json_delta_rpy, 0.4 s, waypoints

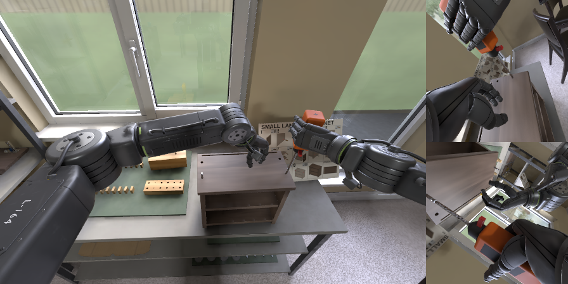R 536 -268 1180, 95 -23 -20, 23 97 -3, 38, tips 5 3 106, 17 62 109, 3 45 101, -10 45 98, -27 66 93. L 515 -144 1078, 0 0 -100, -57 82 0, 22, tips 12 -22 105, 20 -57 105, 5 -57 105, -8 -34 55, -18 -33 50. Base. Head -2 40. Camera 136 -3 1480, 77 -3 -64, -3 -100 0

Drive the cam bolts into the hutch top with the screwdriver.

{"right": {"position": {"x": 3.0, "y": -2.0, "z": -6.7}, "rotation": {"roll": -0.4, "pitch": -0.5, "yaw": -0.8}, "grip": 0.29, "thumb": {"thumb_x": -0.2, "thumb_y": 18.2, "thumb_z": 1.3}, "index": {"index_x": 0.0, "index_y": -21.1, "index_z": -4.1}, "middle": {"middle_x": 1.1, "middle_y": -11.1, "middle_z": -6.9}, "ring": {"ring_x": 1.1, "ring_y": -9.8, "ring_z": -5.6}, "little": {"little_x": 0.9, "little_y": -1.2, "little_z": 0.2}}, "left": {"position": {"x": 1.7, "y": -1.2, "z": -1.1}, "rotation": {"roll": 0.1, "pitch": 0.1, "yaw": 0.0}, "grip": 0.27, "thumb": {"thumb_x": 0.0, "thumb_y": -0.4, "thumb_z": 0.0}, "middle": {"middle_x": 0.0, "middle_y": 0.6, "middle_z": 0.0}, "ring": {"ring_x": 0.0, "ring_y": 0.0, "ring_z": -0.8}, "little": {"little_x": 0.2, "little_y": 0.0, "little_z": 0.1}}, "base": {"forward": -0.2, "left": -0.4, "turn_left": 0.0}, "head": {"pan": -0.2, "tilt": 0.0}}
